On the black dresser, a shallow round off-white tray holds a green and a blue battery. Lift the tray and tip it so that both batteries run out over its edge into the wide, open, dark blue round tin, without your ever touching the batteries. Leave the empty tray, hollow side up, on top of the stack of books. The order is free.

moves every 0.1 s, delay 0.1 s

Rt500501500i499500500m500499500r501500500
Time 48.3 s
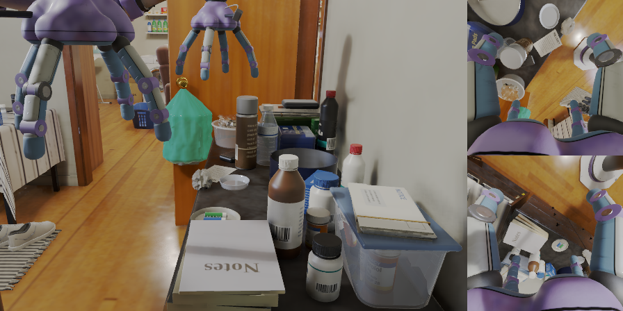C518 R446530374500600500522500598195t500390679i609500679m500609679r391500679 L485523515500600500478500402196t500610679i610500679m500390679r390500679

R501501501502500500500t500512500i488500500m500488500r512500500
R503503503504501500500
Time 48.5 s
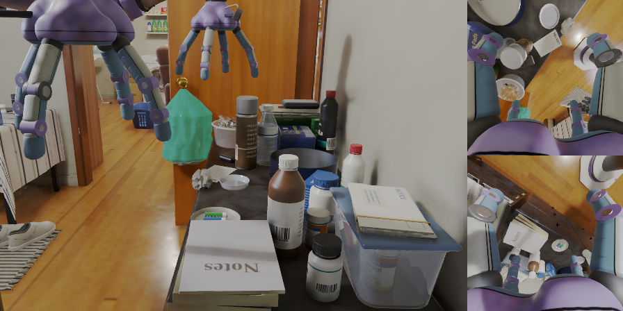C518 R446530374500600500522500598195t500391679i609500679m500609679r391500679 L485523515500600500478500402196t500610679i610500679m500390679r390500679

R506506507509502499500t500510500i489500500m500489500r511500500
R510509512514503499500t500506499i490500499m500490499r510500499
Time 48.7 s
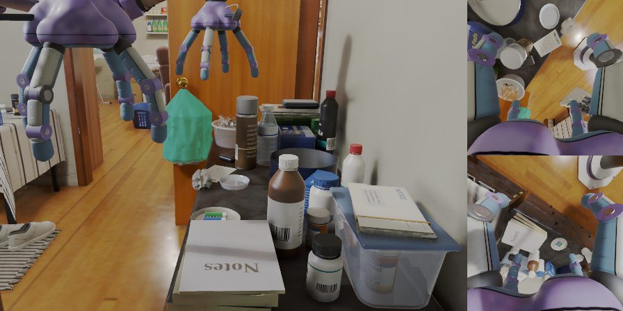C518 R447531375500600504523496597177t500401679i598500679m500598679r402500679 L485523515500600500478500402196t500610679i610500679m500390679r390500679

R514514517521504498500t500505500i489500500m500489500r511500500
R519516522526505497500t500505500i489500500m500489500r511500500
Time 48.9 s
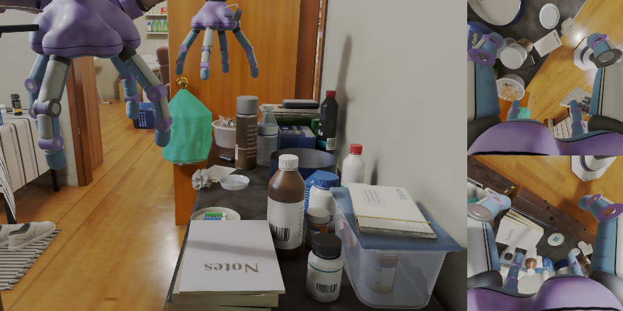C518 R449533378501599516525484596168t500405679i593500679m500593679r407500679 L485523515500600500478500402196t500610679i610500679m500390679r390500679

R522519526531505496500t500507500i488500500m500488500r512500500
R524520527532505495500t500508500i489500500m500489500r511500500
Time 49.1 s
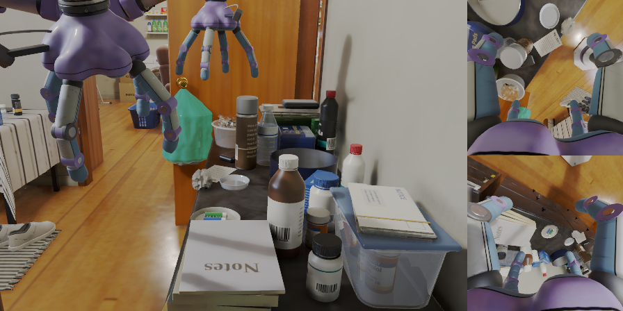C518 R453537384504593535528465589159t500408679i586500679m500586679r414500679 L485523515500600500478500402196t500610679i610500679m500390679r390500679

R524521529532505493500t500509500i496500500m500496500r504500500
R523521529532505492500t500509500i496500500m500496500r504500500
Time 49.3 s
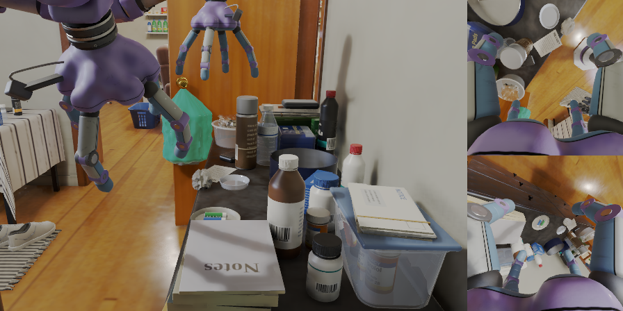C518 R458540391509583556529444578146t500413679i579500679m500579679r421500679 L485523515500600500478500402196t500610679i610500679m500390679r390500679

R520520528531507491500t500509500
R518519528530509489500t500504500i487500499m500487499r513500499
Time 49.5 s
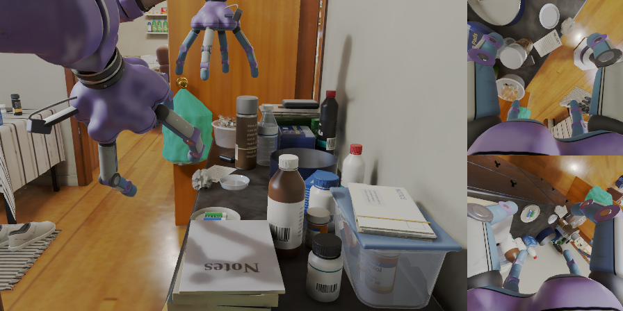C518 R464545399517563576528423557138t500420679i578500679m500578679r422500679 L485523515500600500478500402196t500610679i610500679m500390679r390500679

R515518526529511489500t500502500i499500500m500499500r501500500
R513517524529513489500t500503500i493500500m500493500r507500500
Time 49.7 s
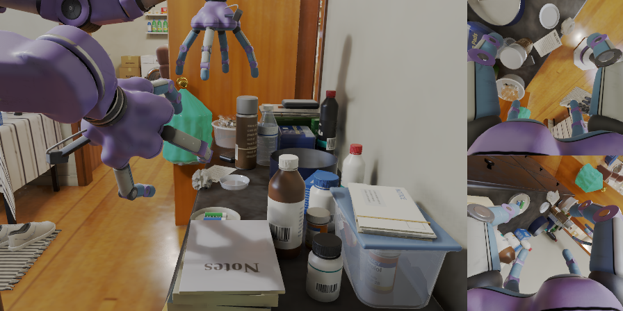C518 R467547404524549584525413543131t500422679i573500679m500573679r427500679 L485523515500600500478500402196t500610679i610500679m500390679r390500679

R510514522527517490500t500501500i505500500m500505500r495500500
R508511519524521491500
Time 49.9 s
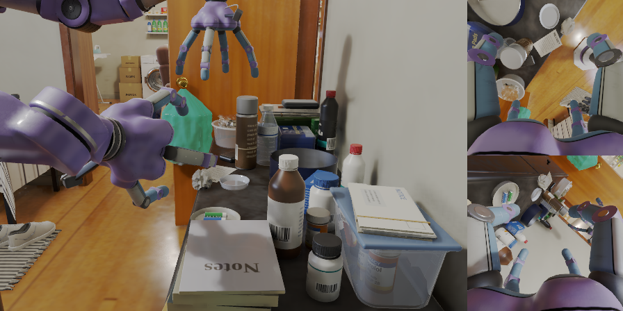C518 R470550409536528589522405522129t500423679i572500679m500572679r428500679 L485523515500600500478500402196t500610679i610500679m500390679r390500679

R506510516521525495500i505500500
R506509514519527500500
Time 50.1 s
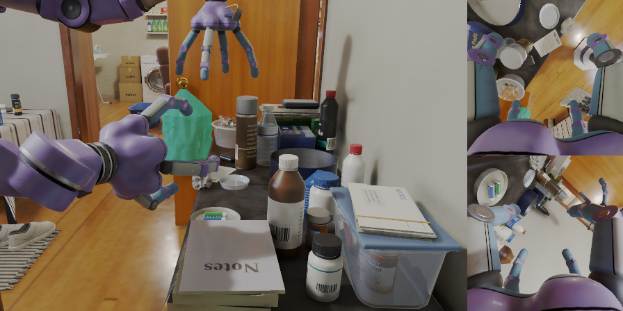C518 R472551414554508584518402498133t500423679i576500679m500575679r425500679 L485523515500600500478500402196t500610679i610500679m500390679r390500679

R506508513516527504500
R506505513513527508500
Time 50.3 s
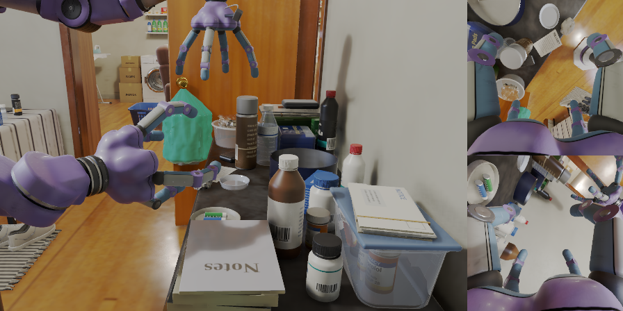C518 R474552415566501575518403486133t500423679i576500679m500576679r424500679 L485523515500600500478500402196t500610679i610500679m500390679r390500679

R505503513511525511500
R505500512510523513500
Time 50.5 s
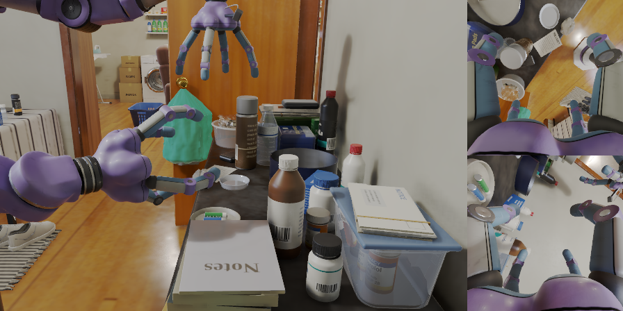C518 R476553418579500562520406473133t500423679i577500679m500576679r424500679 L485523515500600500478500402196t500610679i610500679m500390679r390500679

R505498510509521514500
R505496509508520515500
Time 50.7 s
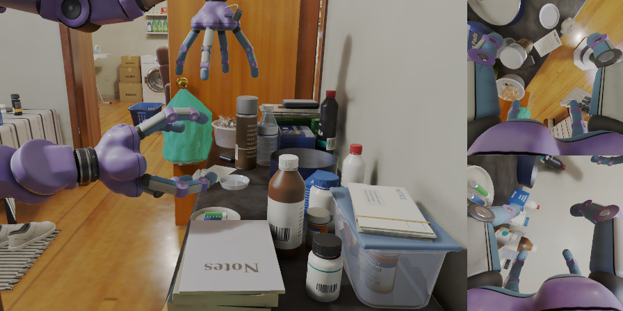C518 R478553420589505545525411461133t500423679i577500679m500576679r424500679 L485523515500600500478500402196t500610679i610500679m500390679r390500679

R504495508508518515500
R503494507508517516500
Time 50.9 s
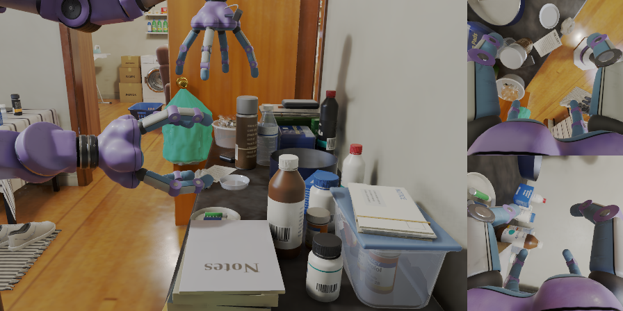C518 R479553421593511536528416454133t500423679i577500679m500576679r424500679 L485523515500600500478500402196t500610679i610500679m500390679r390500679

R503494505507516517500
R502496504507515517500
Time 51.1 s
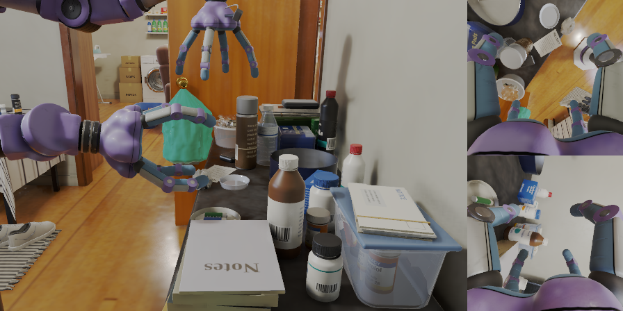C518 R479552422595520526531422446133t500423679i577500679m500576679r424500679 L485523515500600500478500402196t500610679i610500679m500390679r390500679

R502498504506514518500
R501501505506513519500
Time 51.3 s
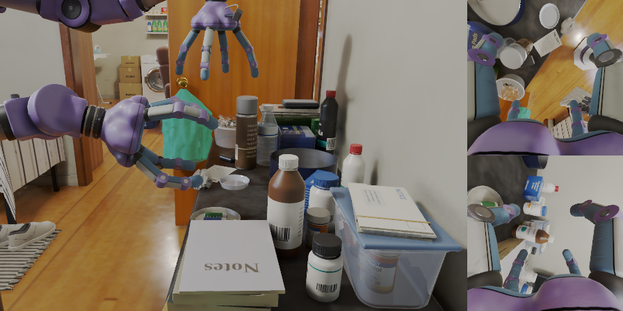C518 R480552422594530517534429438133t500423679i577500679m500576679r424500679 L485523515500600500478500402196t500610679i610500679m500390679r390500679

R501503506506512520500
R502506507505510521500
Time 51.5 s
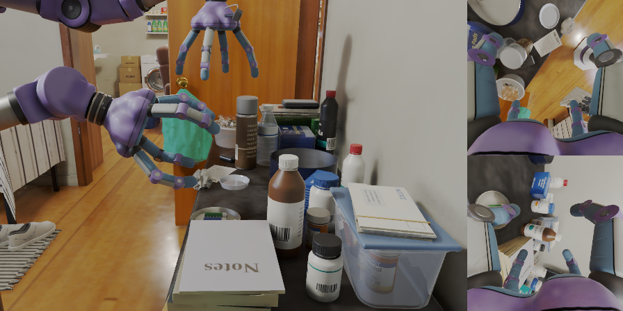C518 R480552423590542511538437432133t500423679i577500679m500576679r424500679 L485523515500600500478500402196t500610679i610500679m500390679r390500679

R504508509504508522500
R505511512503506523500
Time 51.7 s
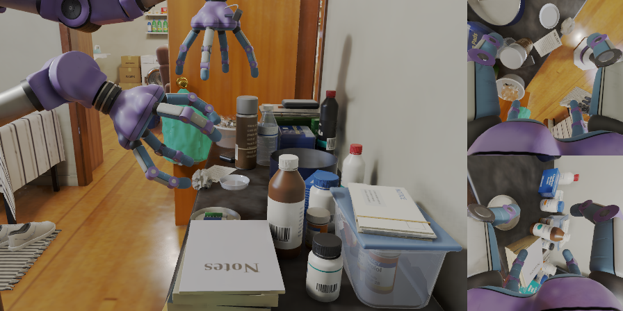C518 R480554425583555507542446427133t500423679i577500679m500576679r424500679 L485523515500600500478500402196t500610679i610500679m500390679r390500679

R507515514501504525500
R510518515500502527500
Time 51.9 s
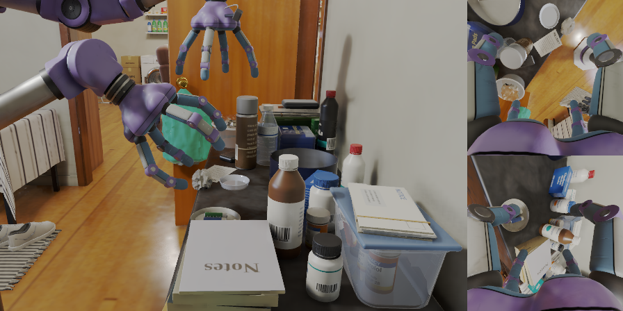C518 R481557427573568505547455424133t500423679i577500679m500576679r424500679 L485523515500600500478500402196t500610679i610500679m500390679r390500679

R514520514499500528500
R516521512498498528500
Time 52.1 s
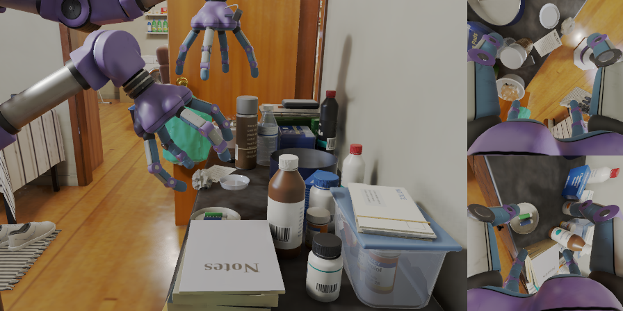C518 R483562431559581505554465424133t500423679i577500679m500576679r424500679 L485523515500600500478500402196t500610679i610500679m500390679r390500679

R516523508497497528500
R515525504496496526500
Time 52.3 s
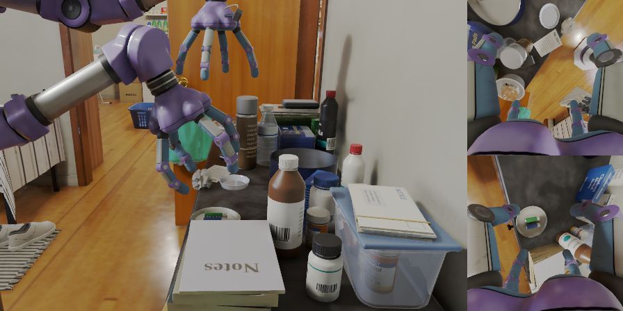C518 R485567433542591505562475425133t500423679i577500679m500576679r424500679 L485523515500600500478500402196t500610679i610500679m500390679r390500679

R512526499496497523500
R508527495497498520500
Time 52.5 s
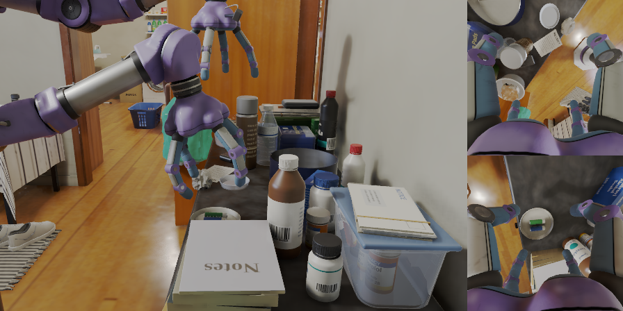C518 R488572434524597503568485428133t500423679i577500679m500576679r424500679 L485523515500600500478500402196t500610679i610500679m500390679r390500679

R504527493498499516500
R500526492498500512500
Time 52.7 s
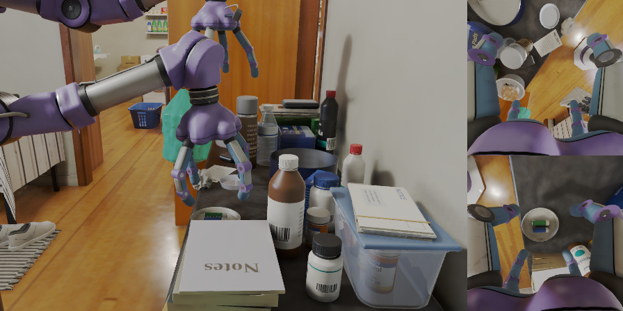C518 R489578432510599501570494429133t500423679i577500679m500576679r424500679 L485523515500600500478500402196t500610679i610500679m500390679r390500679

R499522494499500508500
R499516496
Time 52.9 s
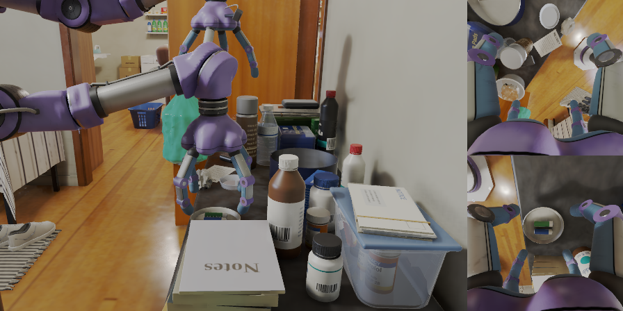C518 R488583431502600500570499429133t500423679i577500679m500576679r424500679 L485523515500600500478500402196t500610679i610500679m500390679r390500679

R500509498500500501500
hold
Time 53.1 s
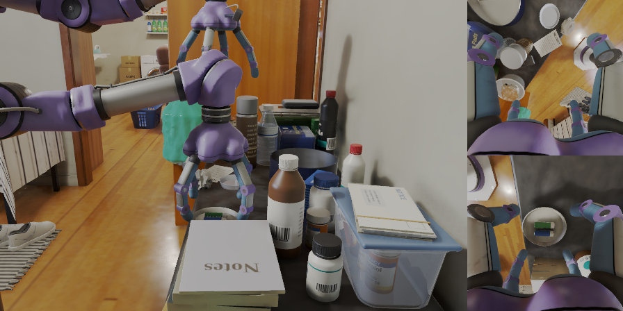C518 R488586430500600500570500429133t500423679i577500679m500576679r424500679 L485523515500600500478500402196t500610679i610500679m500390679r390500679

hold
hold
Rt500501500i499500500m500498500r502500500
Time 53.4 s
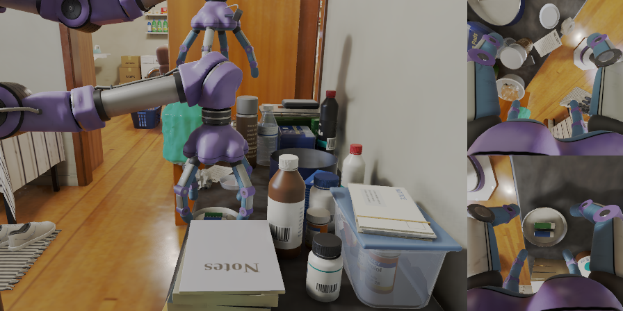C518 R488587430500600500570500429133t500423679i577500679m500576679r424500679 L485523515500600500478500402196t500610679i610500679m500390679r390500679

R500502500t500505500i495500500m500495500r505500500
R500504500500501500500
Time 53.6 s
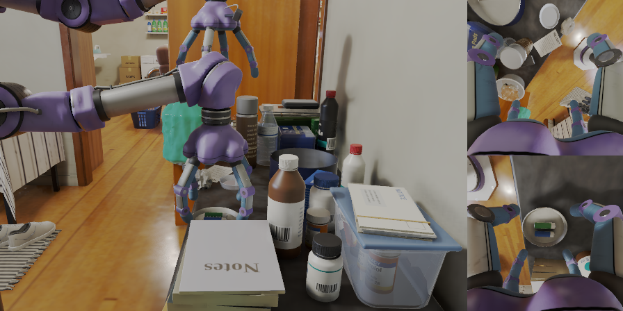C518 R488587430500600500570500429133t500423679i576500679m500576679r424500679 L485523515500600500478500402196t500610679i610500679m500390679r390500679

R500505499500502500500t500505500i495500500m500496500r504500500
R499505499500503499500t500502500m500497500r503500500
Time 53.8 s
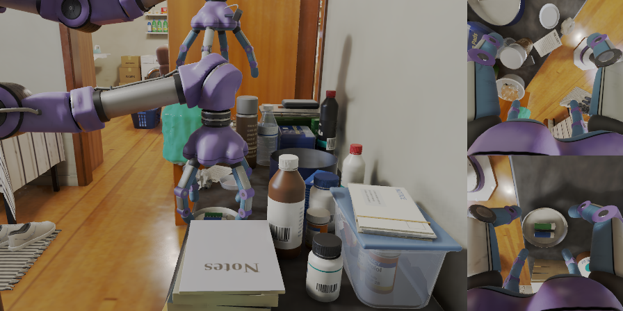C518 R488588430500600500570500428125t500427679i573500679m500572679r428500679 L485523515500600500478500402196t500610679i610500679m500390679r390500679

R499506499t500505500i492500500m500491500r509500500
R499506499500502500500t500502500i496500500m500496500r504500500
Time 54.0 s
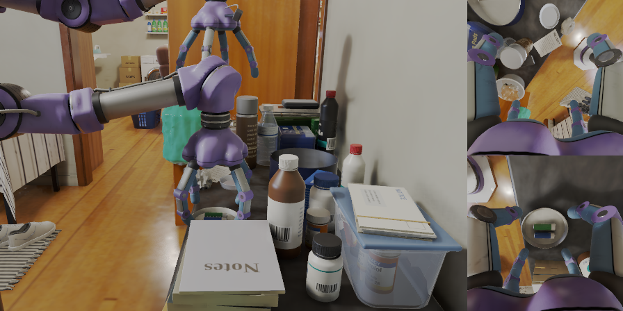C518 R488589430501600500568500427121t500429679i570500679m500569679r430500679 L485523515500600500478500402196t500610679i610500679m500390679r390500679

R500506500t500501500i500500499m500501500r499500500
R500506500500501500500t500499500i503500500
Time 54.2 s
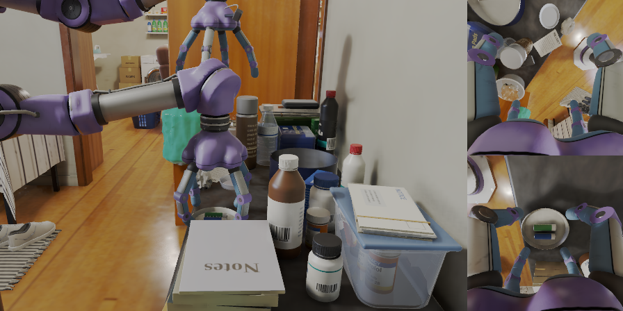C518 R488590430500600500567500426116t500431679i567500679m500566679r434500679 L485523515500600500478500402196t500610679i610500679m500390679r390500679

R500505500t500499500
R500505500
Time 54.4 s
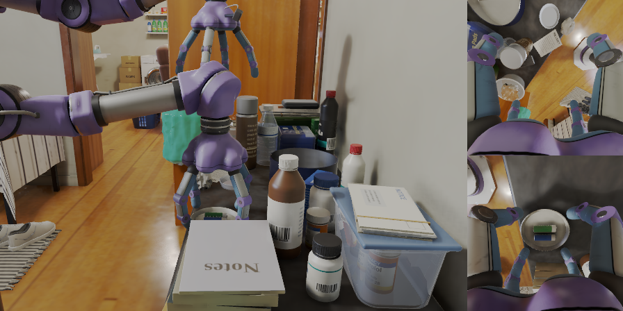C518 R488591430500600500567500426119t500430679i569500679m500569679r431500679 L485523515500600500478500402196t500610679i610500679m500390679r390500679

R500506500
R500506500
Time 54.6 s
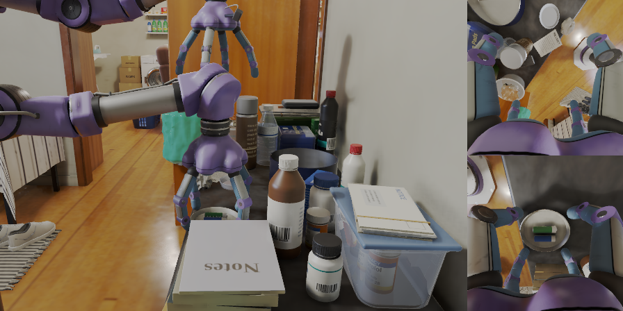C518 R488592430500600500567500426120t500430679i570500679m500570679r430500679 L485523515500600500478500402196t500610679i610500679m500390679r390500679

R500506500
R500506500
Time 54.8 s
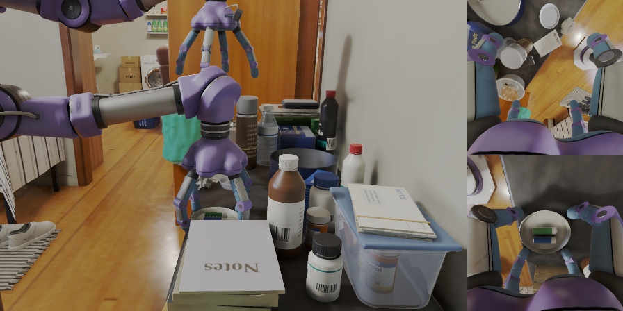C518 R488593430500600500567500426120t500430679i570500679m500570679r430500678 L485523515500600500478500402196t500610679i610500679m500390679r390500679

R499500500
hold
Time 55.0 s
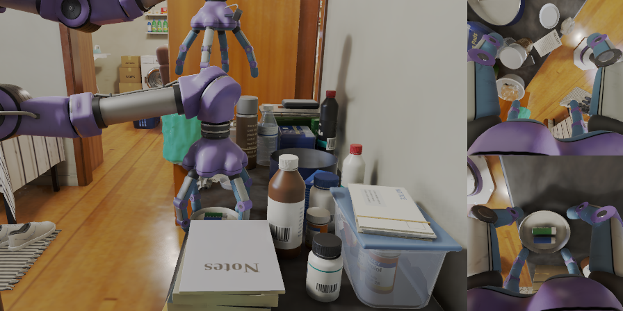C518 R488593430500600500567500426120t500430679i570500679m500570679r429500678 L485523515500600500478500402196t500610679i610500679m500390679r390500679

hold
hold
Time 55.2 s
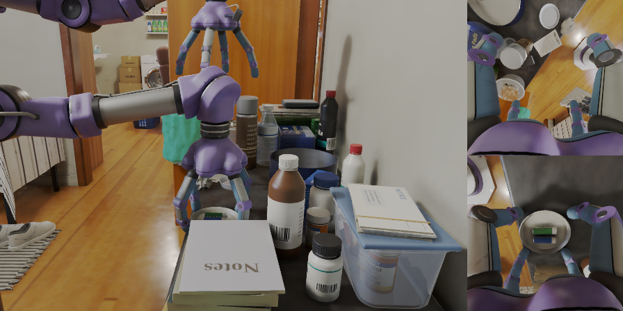C518 R488593430500600500567500426120t500430679i570500679m500570679r429500678 L485523515500600500478500402196t500610679i610500679m500390679r390500679

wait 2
Rt500512500i488500500m500488500r512500500
hold
R500499500t500512500i488500500m500488500r512500500
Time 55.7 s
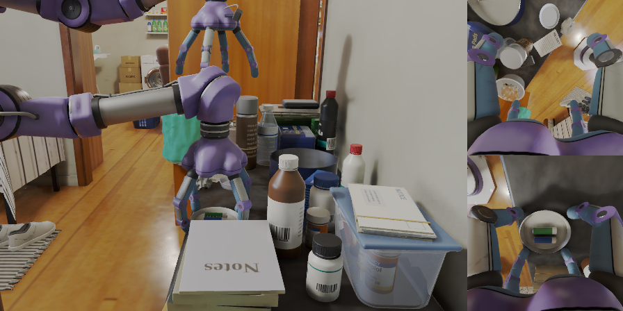C518 R488593430500600500567500426117t500432679i569500679m500569679r431500679 L485523515500600500478500402196t500610679i610500679m500390679r390500679

Rt500500499i499500500m500501500r505500500
Rt500504499i495500499m500495499
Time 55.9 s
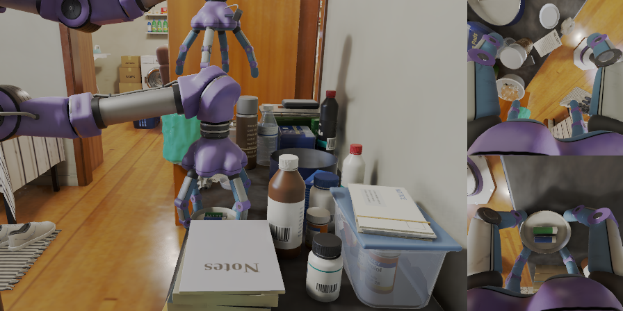C518 R488593430500600500567500426104t500439679i562500679m500563679r438500679 L485523515500600500478500402196t500610679i610500679m500390679r390500679

Rt500508498i490500498m500489498r509500498
Rt500511498i485500497m500484497r513500497
